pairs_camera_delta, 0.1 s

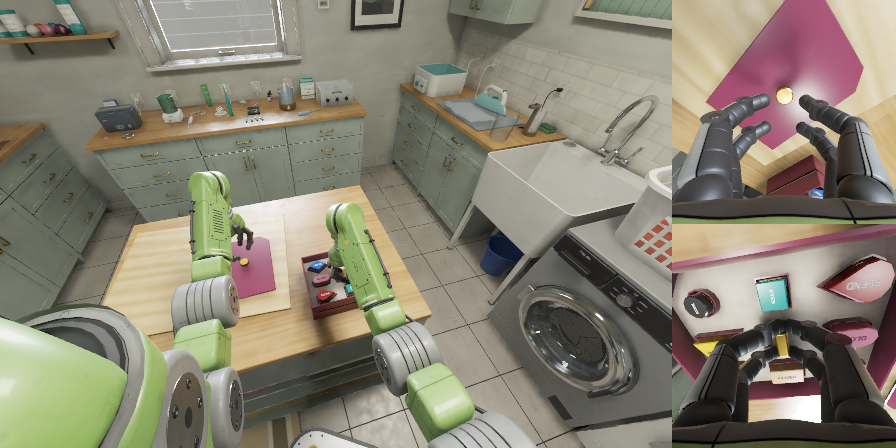R 28 158 785, 2 67 74, -99 13 -9, 0, tips 19 -6 143, 18 6 144, -18 12 146, -18 -13 146. L -317 84 812, 1 70 72, 48 -63 61, 31, tips 18 24 147, 18 -23 147, -18 -23 146, -18 23 147. Base. Head 15 45. Camera 742, -1 -70 -72

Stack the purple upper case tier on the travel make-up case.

R: position x=+0 y=+3 z=+2 rotation rx=+0.1 ry=+0.0 rz=+0.0 thumb thumb_x=-1 thumb_y=+6 thumb_z=-3 index index_x=+0 index_y=-12 index_z=-7 middle middle_x=+0 middle_y=-18 middle_z=-9 ring ring_x=+0 ring_y=+19 ring_z=-9 | L: position x=+0 y=+0 z=+0 grip=+1 thumb thumb_x=+0 thumb_y=+0 thumb_z=+0 index index_x=+0 index_y=+0 index_z=+0 middle middle_x=+0 middle_y=+0 middle_z=+0 ring ring_x=+0 ring_y=+0 ring_z=+0 | base forward=+0 left=+0 turn_left=+0.0
